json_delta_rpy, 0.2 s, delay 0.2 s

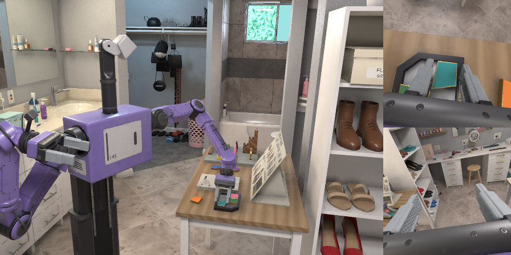R 351 -352 481, 82 55 -18, 55 -83 -2, 94. L 390 365 36, 24 -62 -74, -93 -36 0, 46. Base. Camera 1124 -834 809, -59 76 -28, 79 61 1

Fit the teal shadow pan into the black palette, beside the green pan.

{"left": {"position": {"x": -0.3, "y": 1.9, "z": 14.3}, "rotation": {"roll": 0.0, "pitch": 0.0, "yaw": 5.6}}}
